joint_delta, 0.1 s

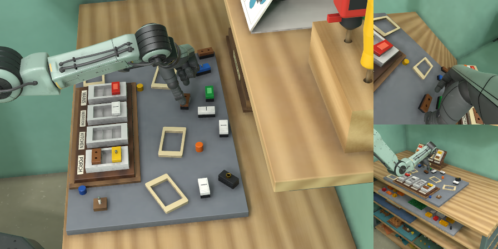R joints 8 28 75 33 -81 -80, 722 19 72, 23 -10 -97, 38 93 0, 36, tips 20 18 149, 20 94 150, 8 53 90, -13 48 80. Torso joints 687. Camera 460 -1171 1071, 16 72 -68, 96 -26 -5

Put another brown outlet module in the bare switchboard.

R500496505501504501499t500501500m500500499r500500500
